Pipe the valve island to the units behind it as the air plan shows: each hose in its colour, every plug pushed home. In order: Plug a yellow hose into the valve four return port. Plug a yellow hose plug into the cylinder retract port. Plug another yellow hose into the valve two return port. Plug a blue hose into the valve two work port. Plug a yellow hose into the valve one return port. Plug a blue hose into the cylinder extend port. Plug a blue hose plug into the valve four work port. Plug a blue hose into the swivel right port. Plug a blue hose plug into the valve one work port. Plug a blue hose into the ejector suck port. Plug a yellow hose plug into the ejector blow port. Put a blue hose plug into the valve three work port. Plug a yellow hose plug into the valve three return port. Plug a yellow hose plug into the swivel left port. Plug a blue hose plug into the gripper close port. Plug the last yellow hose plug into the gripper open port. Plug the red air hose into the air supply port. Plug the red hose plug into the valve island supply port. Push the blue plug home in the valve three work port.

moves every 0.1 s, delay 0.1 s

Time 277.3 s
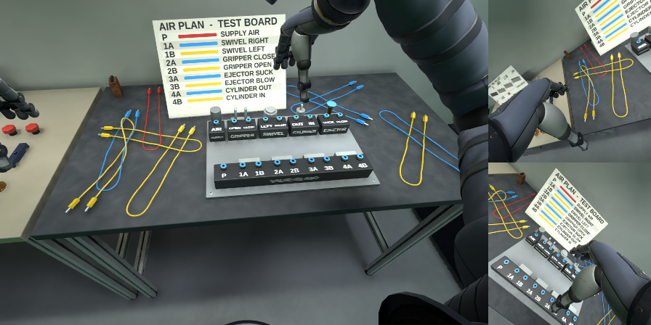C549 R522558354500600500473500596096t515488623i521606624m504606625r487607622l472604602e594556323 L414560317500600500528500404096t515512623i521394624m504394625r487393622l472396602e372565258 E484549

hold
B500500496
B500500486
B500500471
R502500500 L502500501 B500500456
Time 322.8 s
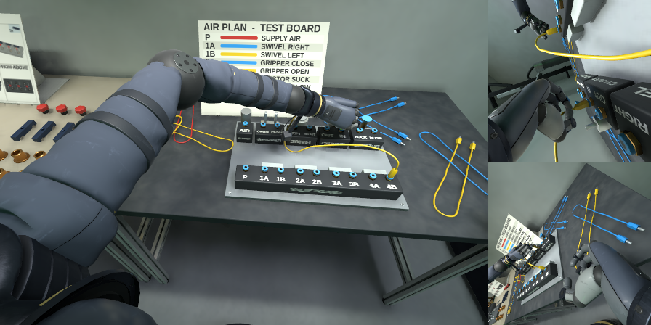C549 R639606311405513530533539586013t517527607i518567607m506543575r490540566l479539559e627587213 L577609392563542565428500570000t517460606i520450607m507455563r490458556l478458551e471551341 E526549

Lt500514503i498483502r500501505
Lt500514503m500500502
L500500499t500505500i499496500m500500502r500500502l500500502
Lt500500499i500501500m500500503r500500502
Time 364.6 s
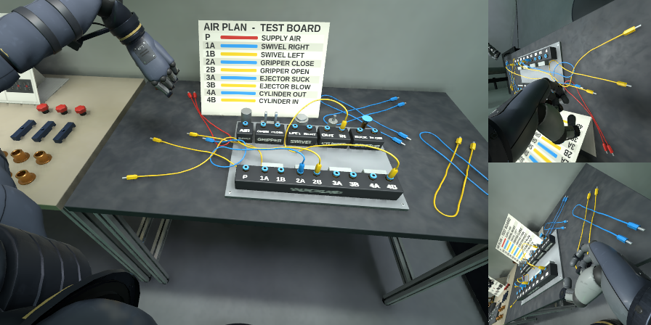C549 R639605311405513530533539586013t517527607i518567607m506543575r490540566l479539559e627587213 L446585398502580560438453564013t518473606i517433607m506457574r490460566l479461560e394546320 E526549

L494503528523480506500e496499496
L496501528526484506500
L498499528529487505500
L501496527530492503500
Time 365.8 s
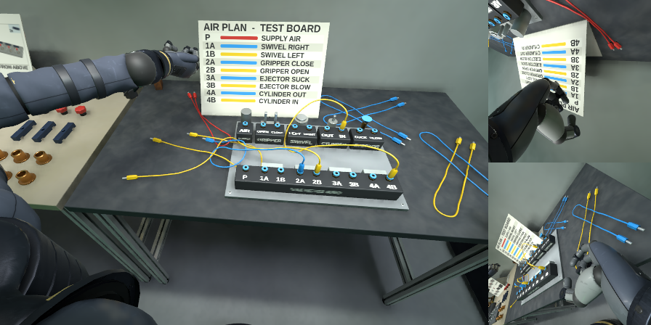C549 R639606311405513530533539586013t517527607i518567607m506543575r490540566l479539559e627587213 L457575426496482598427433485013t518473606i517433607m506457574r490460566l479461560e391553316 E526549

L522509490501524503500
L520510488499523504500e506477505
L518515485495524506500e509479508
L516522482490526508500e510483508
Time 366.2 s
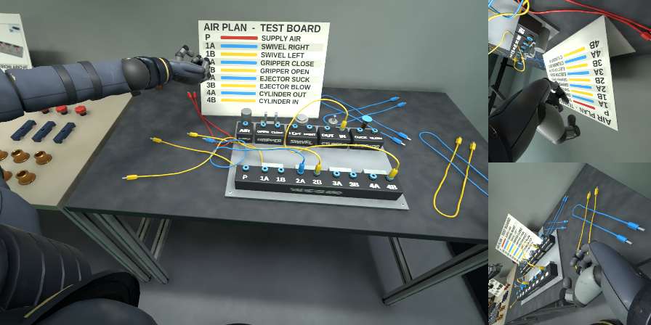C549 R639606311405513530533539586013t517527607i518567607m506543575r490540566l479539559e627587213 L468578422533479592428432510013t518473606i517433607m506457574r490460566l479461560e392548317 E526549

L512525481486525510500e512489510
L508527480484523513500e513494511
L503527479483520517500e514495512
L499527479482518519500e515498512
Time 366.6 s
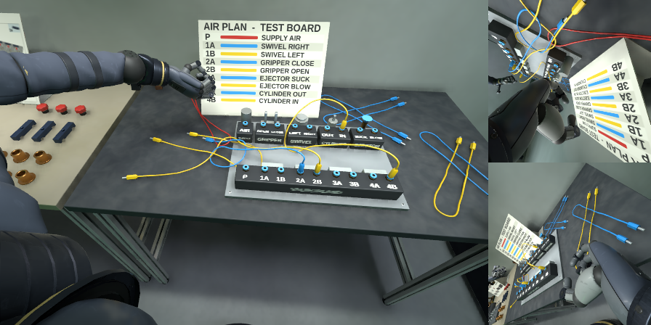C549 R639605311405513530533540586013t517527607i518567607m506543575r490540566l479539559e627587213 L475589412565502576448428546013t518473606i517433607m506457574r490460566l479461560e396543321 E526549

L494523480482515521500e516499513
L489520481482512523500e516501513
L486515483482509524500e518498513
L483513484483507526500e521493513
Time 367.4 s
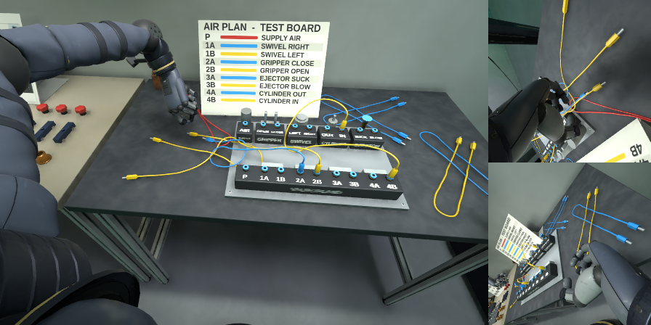C549 R639605311405513530533539586013t517527607i518567607m506543575r490540566l479539559e627587213 L463607396553577535513452587013t518473606i517433607m506457574r490460566l479461560e411540331 E526549

L479507491491499530500e525499512
L478507492492498530500e526502513
L479508493493498530500
L479509494494498529500
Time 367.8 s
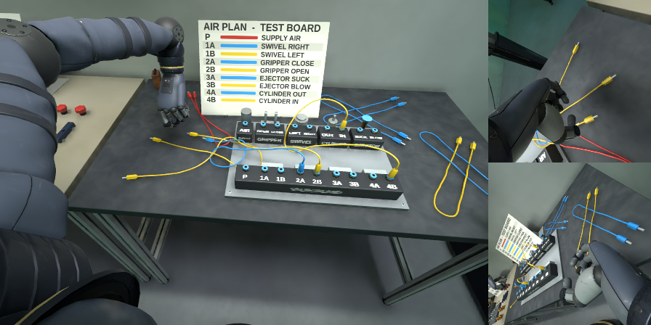C549 R639605311405513530533539586013t517527607i518567607m506543575r490540566l479539559e627587213 L451610391514596523529474592013t518473606i517433607m506457574r490460566l479461560e420539336 E526549

L480511495495498527500
L482513496495499524500
L487517497496500517500
L492521497498501511500
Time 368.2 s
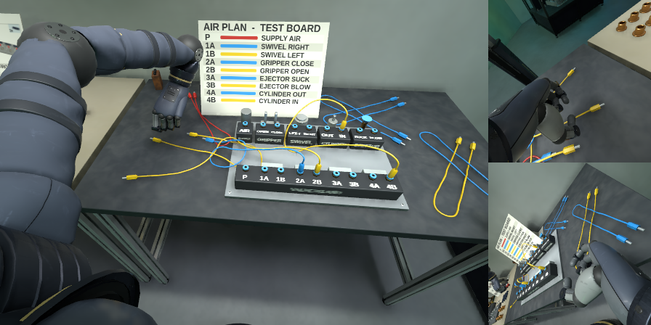C549 R639606311405513530533539586013t517527607i518567607m506543575r490540566l479539559e627587213 L441615389474596515533495594013t518473606i517433607m506457574r490460566l479461560e432542340 E526549

L496519498499501506500
L498514499500500502500
L500508500
hold
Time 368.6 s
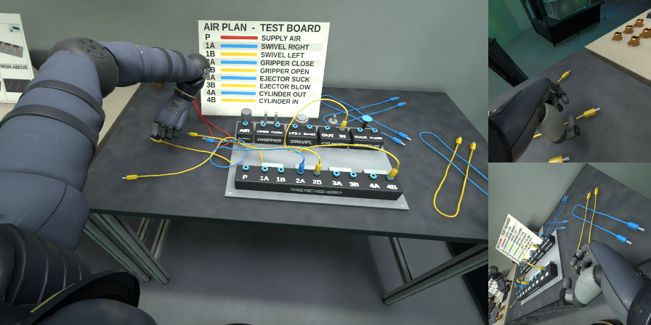C549 R639606311405513530533540586013t517527607i518567607m506543575r490540566l479539559e627587213 L438622388464593513534500594013t518473606i517433607m506457574r490460566l479461560e436547341 E526549

hold
L499500500
L495503502
L490507505e497511500
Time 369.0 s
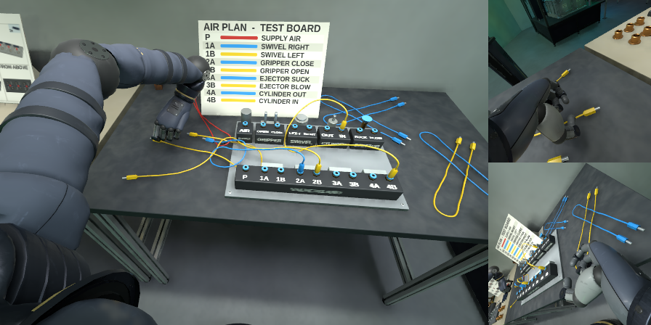C549 R639606311405513530533539586013t517527607i518567607m506543575r490540566l479539559e627587213 L438623388465593513534500594013t518473606i517433607m506457574r490460566l479461560e436547342 E526549

L486511507500501500500
L485513508
L488514507500501499500
L491515504
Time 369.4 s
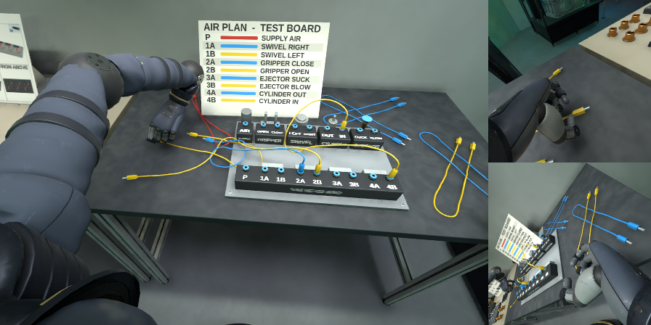C549 R639606311405513530533539586013t517527607i518567607m506543575r490540566l479539559e628587213 L432628391465593513535500594013t518473606i517433607m506457574r490460566l479461560e436552342 E526549

L495514502
L498512501
L500509500
L500507500
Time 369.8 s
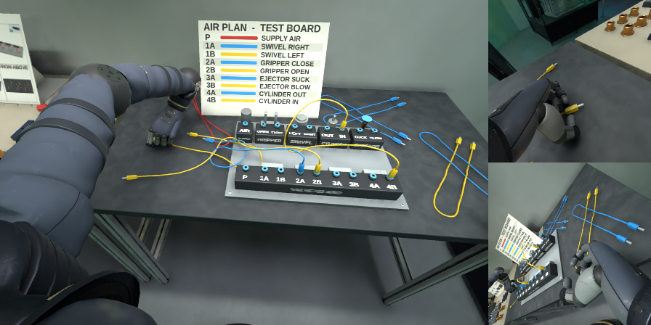C549 R639606311405513530533539586013t517527607i518567607m506543575r490540566l479539559e627587213 L430634392466593513535500594013t518473606i517433607m506457574r490460566l479461560e438557342 E526549

hold
L500501500
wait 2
L500501500t500496500i501504500
hold
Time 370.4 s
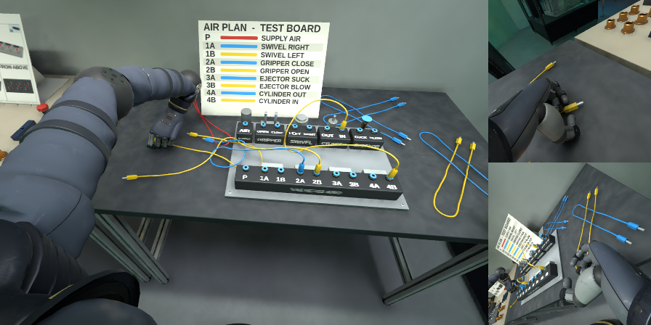C549 R639606311405513530533539586013t517527607i518567607m506543575r490540566l479539559e627587213 L430635392466593513535500594013t518473606i517433607m506457574r490460566l479461560e438558342 E526549

Li501505500
Lt500498500i500504500
Li500504500
Lt499498500i500504500
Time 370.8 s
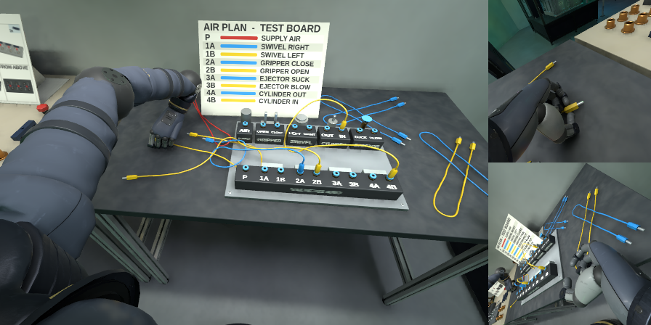C549 R639606311405513530533539586013t517527607i518567607m506543575r490540566l479539559e627587213 L430635392466593513535500594006t518468606i518439607m506457574r490460566l479461560e439559342 E526549

L500499500t499497500i500504500
L500497500t500497500i501504500
L500494500t500498499i500503499r500500499
L500490500t502491495i502509494m500500498r500500497l500499498
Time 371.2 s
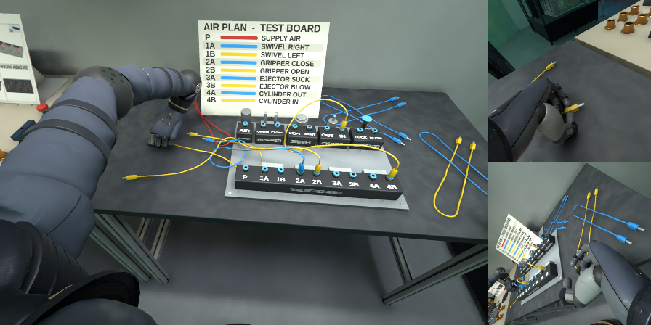C549 R639606311405513530533540586013t517527607i518567607m506543575r490540566l479539559e627587213 L430635392466593513535500594002t517467607i519442608m506457574r490460566l479461560e438558342 E526549

L500485500t502485491i503514490m500500497l501500497
L500480500t502484491i503514491m500500497r500500497l501499497
L501471499501500500500i503515492m500500497r500500497l501499497
L503462499502500500500t501489495i502511495m500500497r500500497
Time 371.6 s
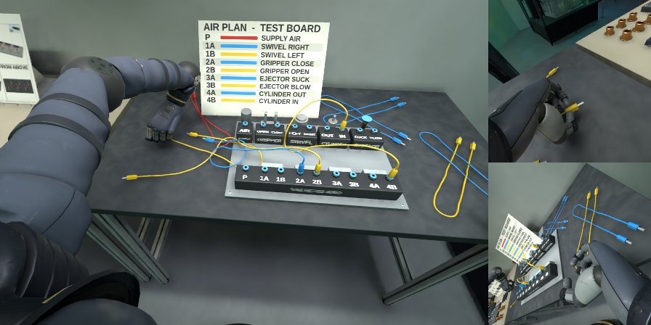C549 R639606311405513530532539586013t517527607i518567607m506543575r490540566l479539559e627587213 L431627392465593513535500594000t518465606i519443607m506457571r490460563l479460557e436554342 E526549

L511453498506500498500t501492496i502509495m500500497r500500497l500500498
L519448497511500496500t500493497i501507496m500500497r500500497l500500498
L529449494516499492500t501492496i502508495m500500497l500500498
L539457492519498488500t501490495i502510494m500500497r500499497l500499498e475469485
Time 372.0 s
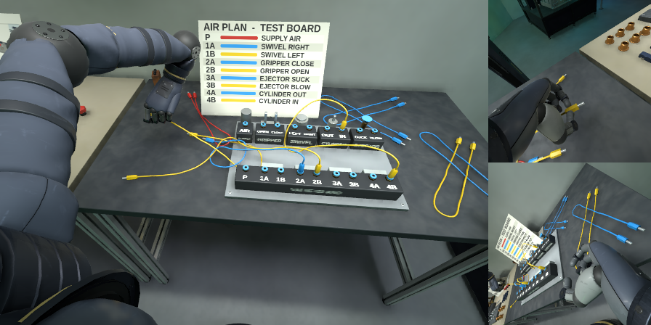C549 R639606311405513530532539586013t517527607i518567607m506543575r490540566l479539559e627587213 L437607392469592525535486593000t518465606i518443608m506456567r490460559l479460554e428540339 E526549

L546471490521496484500t501488493i502512492m500500497l500499498e476478485
L551483488521494480500t501486492i502513491m500499498e477489487
L553489486519492477500t501485491i500515489m500499498r500499499l500499499e478496488
L553491485516492475500t502483489i497515489m500499499e481499490
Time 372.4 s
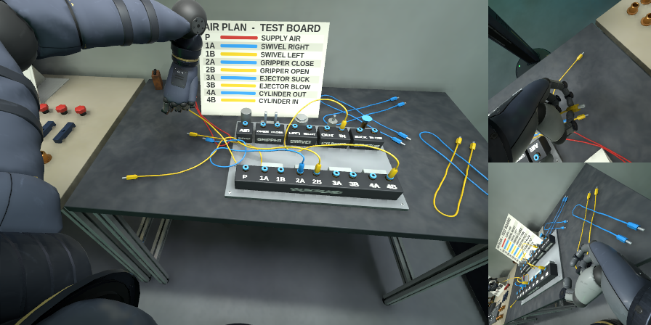C549 R639605311405513530532539586013t517527607i518567607m506543575r490540566l479539559e627587213 L458595388489585552521451585000t517465606i523443608m506456564r490459557l478459551e417530333 E526549

L552493483514491473500t503483490r499498499
L552494482511491471500
L551494481508492470500
L549495480506492469500
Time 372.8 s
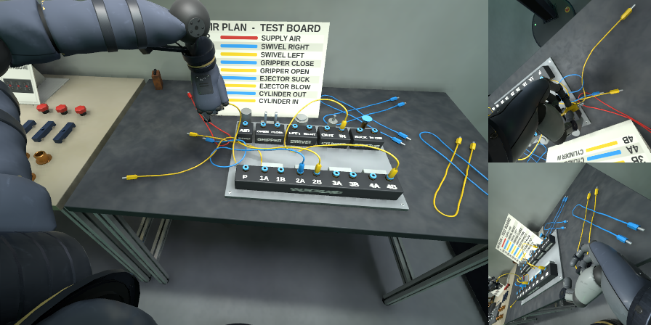C549 R639605311405513530532539586013t517527607i518567607m506543575r490540566l479539559e627587213 L481591381512573568487434574001t517465606i520443608m506455563r490457556l478458551e409531329 E526549

L547496478504492469500
L545496476502494469500e487512494
L542497474500495468500e488513494
L540498473498496468500e489514495
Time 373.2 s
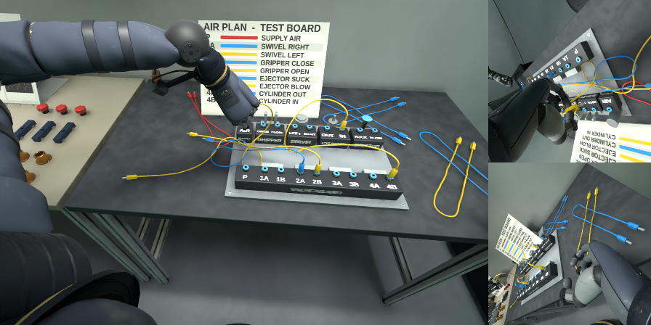C549 R639606311405513530532539586013t517527607i518567607m506543575r490540566l479539559e627587213 L502588371534558574451444567001t517465606i520443608m506455563r490457556l478458551e404536326 E526549

L537499472496498468500e492517497
L533500472495500469500e493518498
L526503475495501474500e497516500
L519507478495502479500
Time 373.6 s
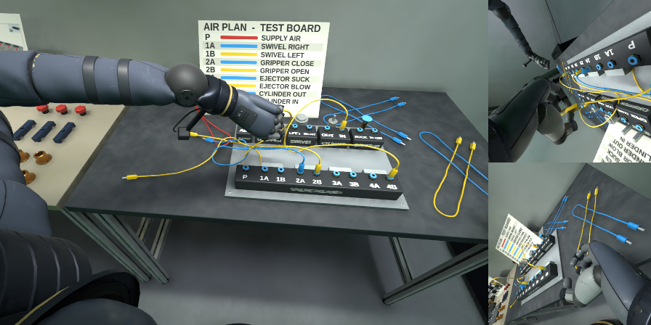C549 R639605311405513530533539586013t517527607i518567607m506543575r490540566l479539559e627587213 L518587359555543572430476567001t518465606i520443608m506455563r490457556l478458551e401542325 E526549

L517509479495502482500
L513517483496502486500
L508530490498501491500
L504537495499500494500t503484490
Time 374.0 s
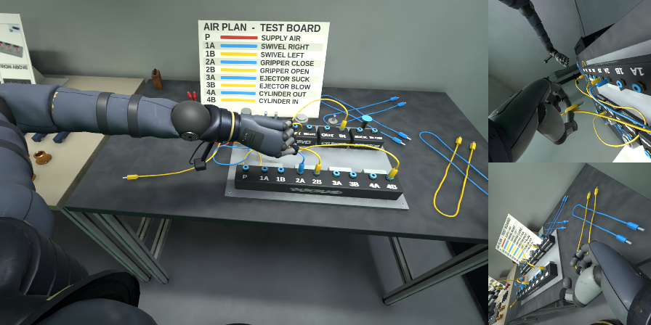C549 R639605311405513530533539586013t517527607i518567607m506543575r490540566l479539559e627587213 L525592351565533568429497570001t518465606i520443608m506455563r490457556l478458551e400554325 E526549

L501536497t503488493i502512492m500499499
L500531499t502493496i500508495r500499499l500500499
L500522500
L499515500i501507496
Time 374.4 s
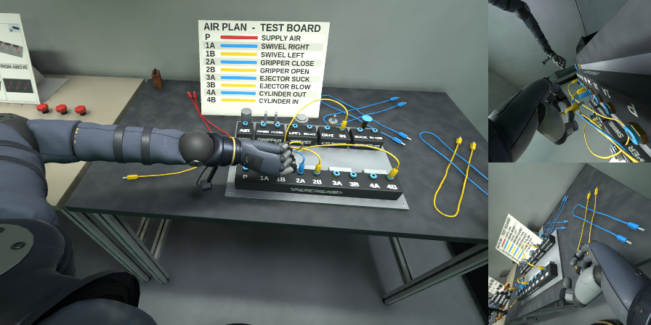C549 R639605311405513530533539586013t517527607i518567607m506543575r490540566l479539559e627587213 L526606350566531568428500570001t519465606i518443608m506454562r490457555l478458551e401569323 E526549

hold
L500502500m500501501r500500501l501500501
hold
hold
